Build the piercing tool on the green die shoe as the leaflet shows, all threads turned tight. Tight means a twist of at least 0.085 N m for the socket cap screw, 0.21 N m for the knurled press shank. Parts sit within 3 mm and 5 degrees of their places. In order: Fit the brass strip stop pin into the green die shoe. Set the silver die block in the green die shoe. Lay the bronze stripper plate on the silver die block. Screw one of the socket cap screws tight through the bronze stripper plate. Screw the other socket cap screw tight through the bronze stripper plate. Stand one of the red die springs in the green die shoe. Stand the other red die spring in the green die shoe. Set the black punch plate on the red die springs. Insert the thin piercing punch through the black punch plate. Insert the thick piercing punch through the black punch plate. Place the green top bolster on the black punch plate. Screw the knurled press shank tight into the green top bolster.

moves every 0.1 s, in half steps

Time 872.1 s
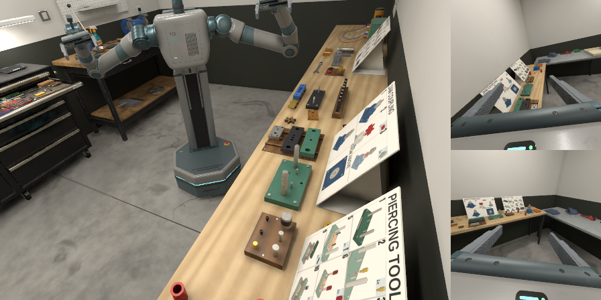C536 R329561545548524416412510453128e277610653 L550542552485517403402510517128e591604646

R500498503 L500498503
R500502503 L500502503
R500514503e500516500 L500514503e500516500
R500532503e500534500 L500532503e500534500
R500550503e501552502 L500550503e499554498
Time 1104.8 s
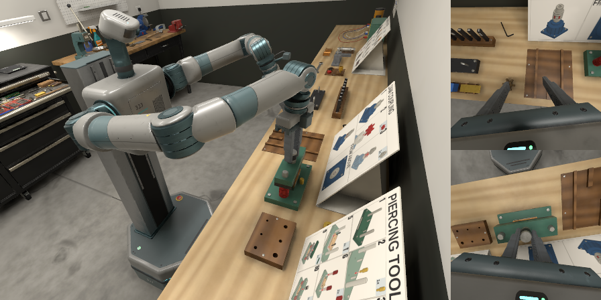C536 R544626405500600500577500564029e468569366 L558626493542590488474500404091e522580584

R497498500499660498500
R497498500499660498500
R497498500499660498500
R497498500499662498500
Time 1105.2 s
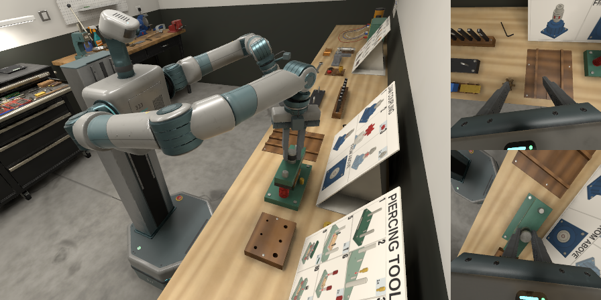C536 R544626405500600500599500486029e468567367 L558626493542590488474500404091e522580584

R497498500499662498500e498482507
R497498500499662498500
R497498500499660498500
R497498500499660498500
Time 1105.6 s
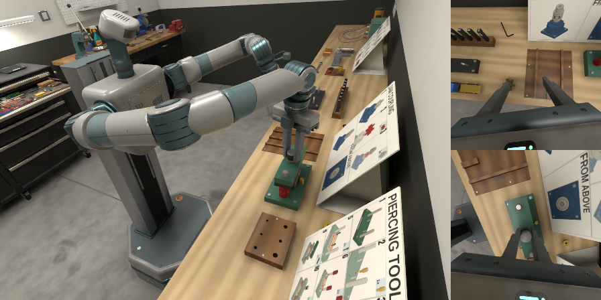C536 R544626405500600500556500417029e467564367 L558626493542590488474500404091e522580584

R497498500499660498500
R497498500499662498500
R497498500499662498500e500476513
R497498500499662498500
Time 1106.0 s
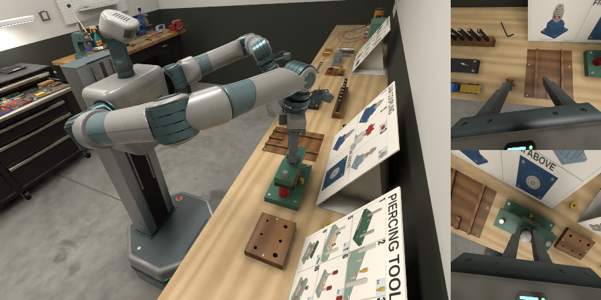C536 R544626405500600500476500403029e466562368 L558626493542590488474500404091e522580584

R497498500499660498500
R497498500499660498500
R497498500499660498500
R497498500500662500500
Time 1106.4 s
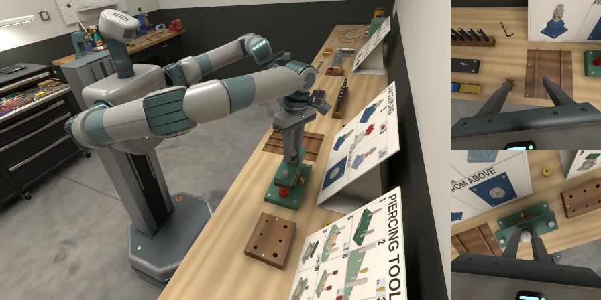C536 R544627405500600500412500453029e466558369 L558626493542590488474500404091e522580584

R497498500500662500500
R497498500500662500500e502472523
R497498500500660500500
R497498500500652500500
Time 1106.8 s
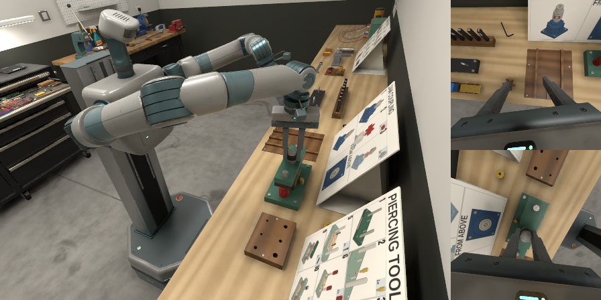C536 R544627405500600500406500534029e465553371 L558626493542590488474500404091e522580584

R497498500500614500500
R497498500500570500500
hold
hold
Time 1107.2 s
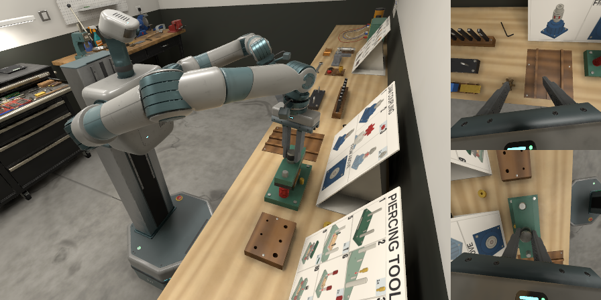C536 R544627405500600500426500568029e464550373 L558626493542590488474500404091e522580584

hold
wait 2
R497498500500500500510
R497498500500500500507
hold
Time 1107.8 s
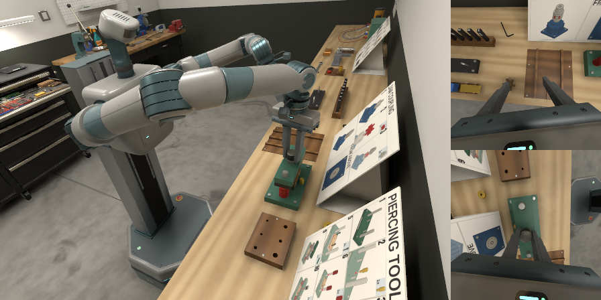C536 R544627405500600500427500568029e464550373 L558626493542590488474500404091e522580584

hold
hold
hold
R496498498500492500500
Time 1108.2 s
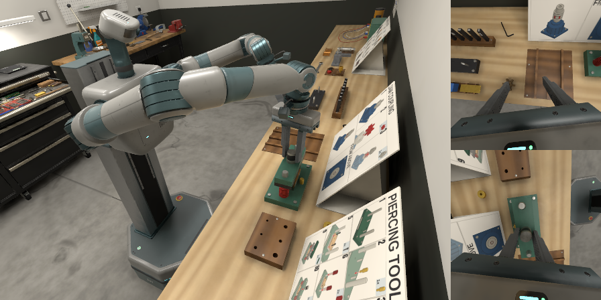C536 R544627405500600500427500568036e464550373 L559626493542590488474500404091e522580584

R496498498500454500500
R496498498500410500500
R497498500500372500500
R497498500500354500500
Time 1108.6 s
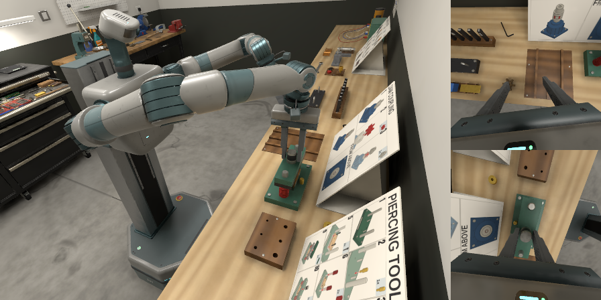C536 R544627405500600500405500531036e465552372 L558626493542590488474500404091e522580584

R497498500500346500500
R497498500500344500500
R496498498500344500500
R498498497500344500500
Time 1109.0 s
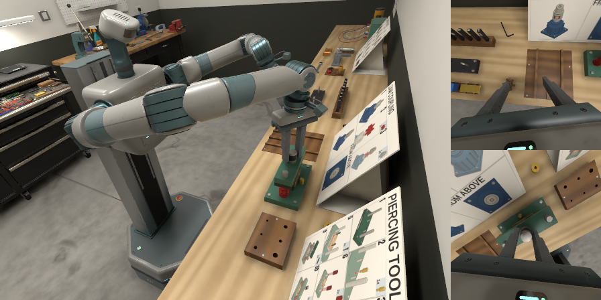C536 R544626405500600500412500453036e466557370 L558626493542590488474500404091e522580584

R496500498500344500500
R497498500500342500500
R497498500500342500500
R497498500500342500500e509524498
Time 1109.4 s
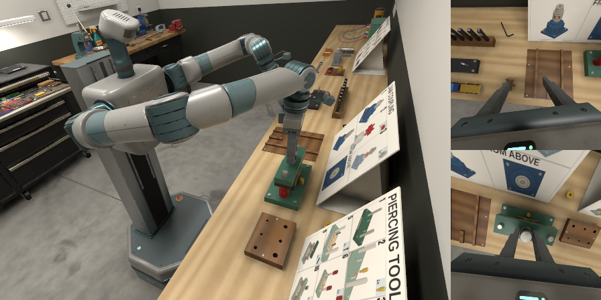C536 R544626405500600499474499403036e466561368 L558626493542590488474500404091e522580584

R497498500500342500500
R497498500500342500500
R497500500500342500500
R497498500500344500500
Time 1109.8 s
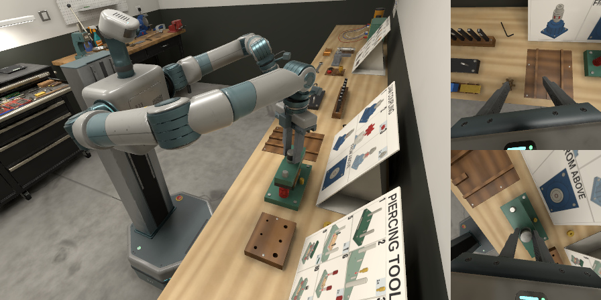C536 R544627405500600499553499415036e467564367 L558626493542590488474500404091e522580584

R497498500500344500500
R497498500501344502500
R496498498500342503500e506514505
R496498498498342501500
